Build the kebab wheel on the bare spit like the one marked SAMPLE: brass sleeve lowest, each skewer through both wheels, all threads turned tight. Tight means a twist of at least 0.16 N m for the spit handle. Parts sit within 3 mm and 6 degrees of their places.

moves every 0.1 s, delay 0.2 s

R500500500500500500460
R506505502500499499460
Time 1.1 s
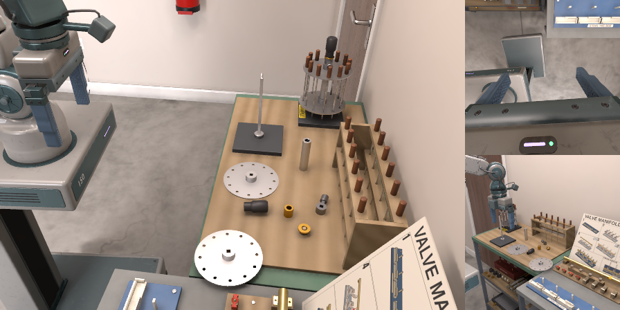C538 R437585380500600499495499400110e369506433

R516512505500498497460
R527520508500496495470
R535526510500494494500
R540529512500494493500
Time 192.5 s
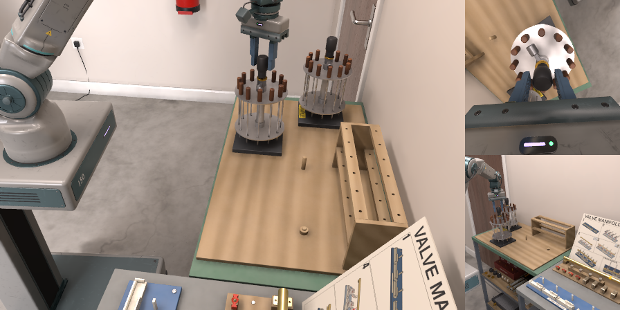C538 R521611486501600500413501550039e447526446

R500500500500448500500
R500500500500446500500e507505487
R500500500500446500500
R500500500500446500500
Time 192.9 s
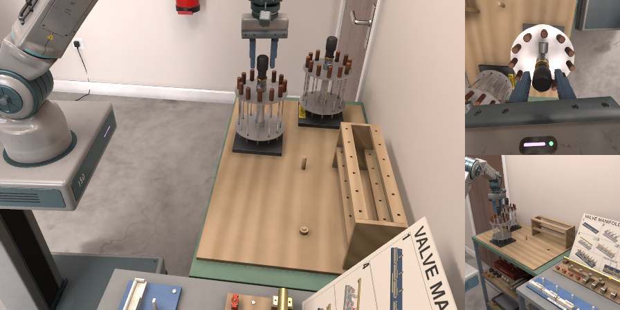C538 R521612486501600500402501479039e449528441

R500500500500446500500e508507486
R500500500500446500500
R500500499500446500500
R500500500499446500500e508509487
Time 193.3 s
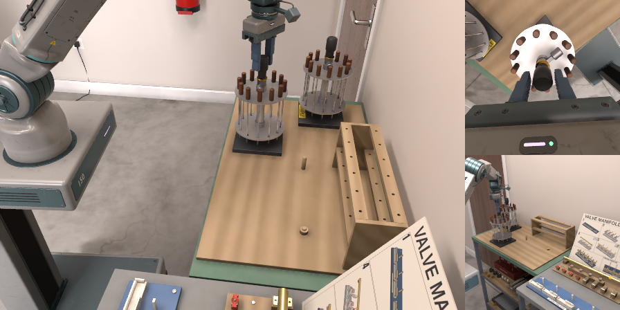C538 R521612486501600500447501415039e452530436

R500500500499446500500
R500500500500446500500
R500500500500446500500
R500500500500446500500e509512487
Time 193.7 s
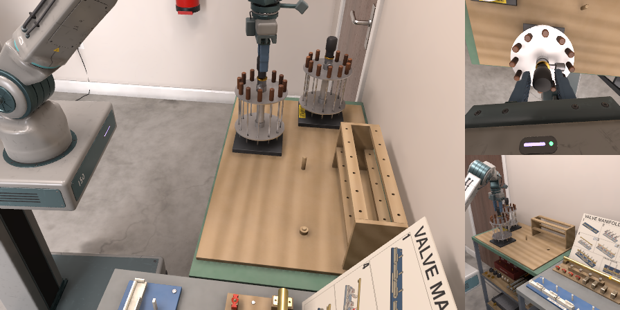C538 R521612486501600499524499403039e455534430

R500500500500446500500
R500500499500446500500
R499500500500446500500e509513489
R500500501500446500500
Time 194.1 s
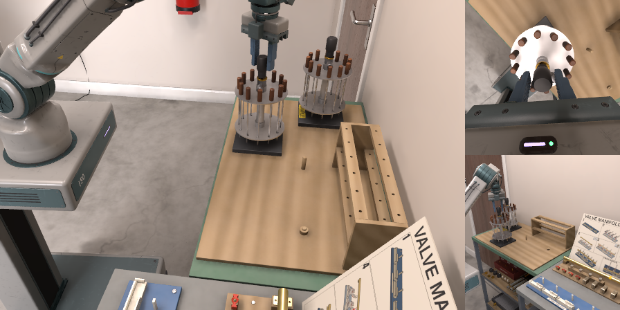C538 R521612486501600500587499450039e458539425

R501500499500446500500
R500500500499446500500e509514491
R499500500499446500500
R500501500500446500500
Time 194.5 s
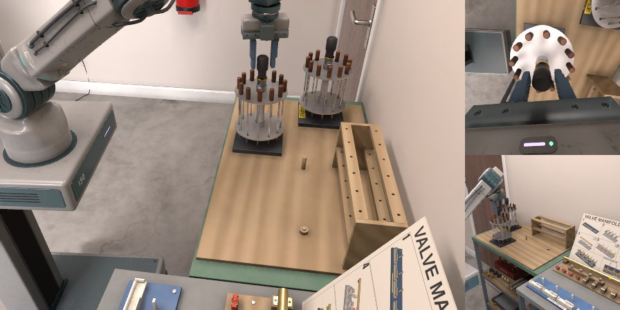C538 R521612486501600500596499528039e462544421

R500500500500446500500e508515492
R500500500500451500500
R500500500500476500500
R500500500500505500488
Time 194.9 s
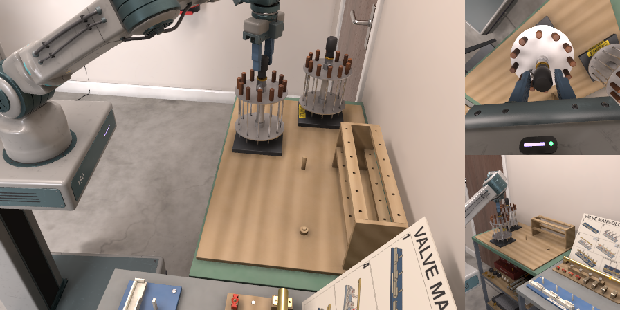C538 R521612486501600500549500587039e465550418

R499499500500531500500
R500500500500547500500e494489505
R500500500500553500500
R500500500500554500500
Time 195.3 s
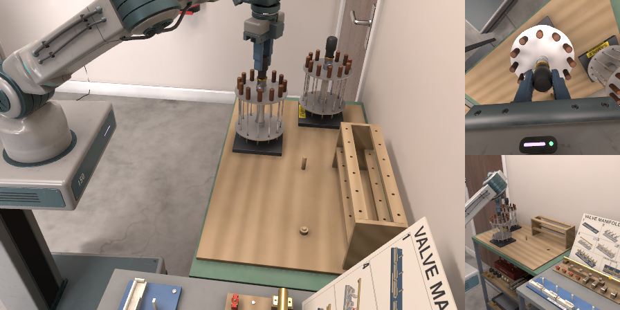C538 R521612486501600500576499565029e464548419

R500500500500554500500e492487509
R500500500500554500500
R500500500500554500500
R500500500500552500500e493488510
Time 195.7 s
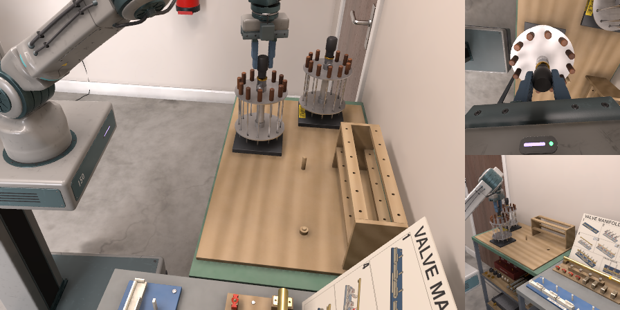C538 R521612486501600500600499491029e460542423

R500500500500540500500
R500500500500526500500
R500500500500519500500
R500500500500518500500
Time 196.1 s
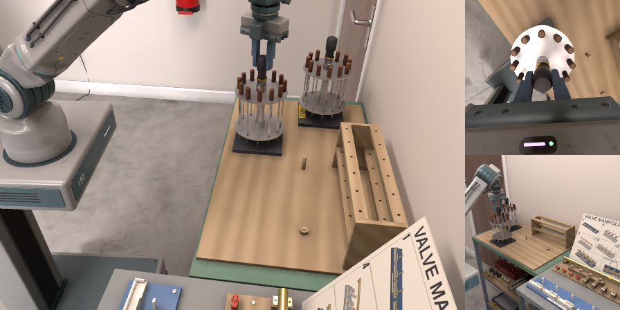C538 R521612486501600500577499436029e458538426

R500500500500518500500
R500500500500520500500e498498503
R500500500500532500500
R500500500500546500500
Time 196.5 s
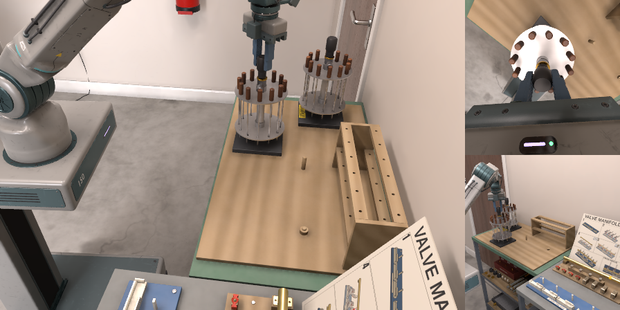C538 R521612486501600500556499417029e457536428

R500500500500553500500e493490512
R500500500500554500500
R500500500500554500500
R500500500500554500500e493493512
